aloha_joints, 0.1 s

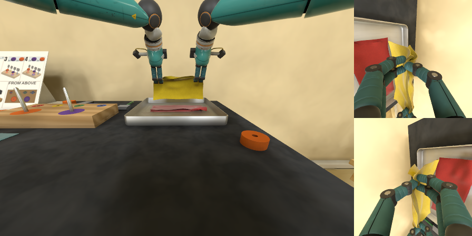R joints 108 41 -68 69 53 -67 -123, 769 -94 147, 70 1 -72, -72 -1 -70, 0, tips 0 2 143, 12 15 144, -12 13 146. L joints 111 39 -73 66 -125 66 58, 773 82 145, 70 1 -71, 72 -1 70, 0, tips 0 -9 141, 12 -22 145, -12 -21 145. Torso joints 406. Base. Head 0 20. Camera 192 0 154, 94 0 -34, 0 -100 0
[1.933, 0.687, -1.280, 1.152, -2.185, 1.144, 1.012, 0.00, 0.000, -0.009, 0.141, 0.012, -0.022, 0.145, -0.012, -0.021, 0.145, 1.882, 0.723, -1.195, 1.206, 0.923, -1.170, -2.152, 0.00, 0.000, 0.002, 0.143, 0.012, 0.015, 0.144, -0.012, 0.013, 0.146, 0.406, 0.000, 0.000, 0.000, 0.001, 0.350]

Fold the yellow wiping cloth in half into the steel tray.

[1.928, 0.691, -1.281, 1.167, -2.191, 1.144, 1.023, 0.00, 0.000, -0.022, 0.130, 0.012, -0.008, 0.140, -0.012, -0.008, 0.140, 1.875, 0.727, -1.196, 1.219, 0.916, -1.170, -2.142, 0.00, 0.000, 0.021, 0.130, 0.012, 0.005, 0.140, -0.012, -0.008, 0.137, 0.406, 0.000, 0.000, 0.000, 0.001, 0.350]
